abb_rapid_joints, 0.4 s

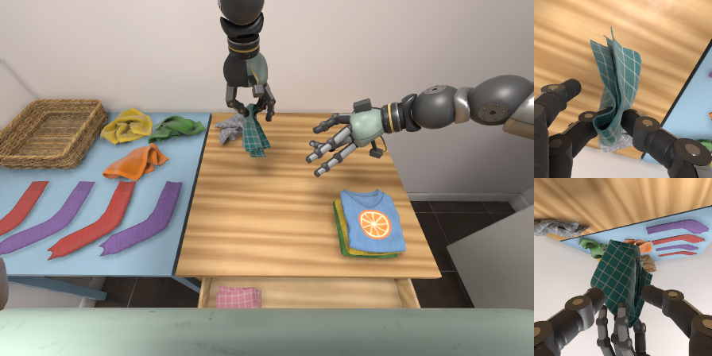R joints 108 70 -113 120 -26 20 -11, 524 -127 1064, 25 80 -54, -95 30 1, 31, tips 0 -25 145, 23 103 129, 0 24 146, -23 102 129. L joints 127 8 -119 83 -72 35 87, 579 45 1096, 6 2 -100, -26 96 1, 1, tips 0 6 143, 23 -46 152, 0 -12 148, -23 -45 152. Torso joints 727. Base. Head 0 54. Camera 128 -2 1444, 58 0 -82, 0 -100 0
T_ROB_R: MoveAbsJ [107.6,69.6,-112.6,120.4,-26.1,20.3,-10.7], vmax, fine, tool0;
T_ROB_R: g_MoveTo 31.5;
T_ROB_R: Set_thumb [0.0,-25.2,145.0];
T_ROB_R: Set_index [23.0,102.7,129.1];
T_ROB_R: Set_middle [0.0,24.0,146.4];
T_ROB_R: Set_ring [-23.0,102.2,129.1];
T_ROB_L: MoveAbsJ [127.0,7.9,-119.1,83.2,-71.8,35.3,87.4], vmax, fine, tool0;
T_ROB_L: g_MoveTo 1.0;
T_ROB_L: Set_thumb [0.0,6.4,143.2];
T_ROB_L: Set_index [23.0,-46.3,152.4];
T_ROB_L: Set_middle [0.0,-12.2,148.4];
T_ROB_L: Set_ring [-23.0,-45.2,152.3];
Set_torso [727.3];
Set_base [0.0,0.0,0.0];
Set_head [0.1,54.4];

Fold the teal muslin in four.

T_ROB_R: MoveAbsJ [104.0,73.4,-113.2,122.3,-19.2,18.9,-12.0], vmax, fine, tool0;
T_ROB_R: g_MoveTo 32.0;
T_ROB_R: Set_thumb [0.0,-25.6,145.1];
T_ROB_R: Set_index [23.0,103.0,129.2];
T_ROB_R: Set_middle [0.0,23.7,146.4];
T_ROB_R: Set_ring [-23.0,101.9,129.5];
T_ROB_L: MoveAbsJ [127.7,6.0,-120.9,80.0,-72.2,38.7,100.9], vmax, fine, tool0;
T_ROB_L: g_MoveTo 0.0;
T_ROB_L: Set_thumb [0.0,2.0,141.1];
T_ROB_L: Set_index [23.0,-46.2,152.4];
T_ROB_L: Set_middle [0.0,-5.8,146.1];
T_ROB_L: Set_ring [-23.0,-45.7,152.3];
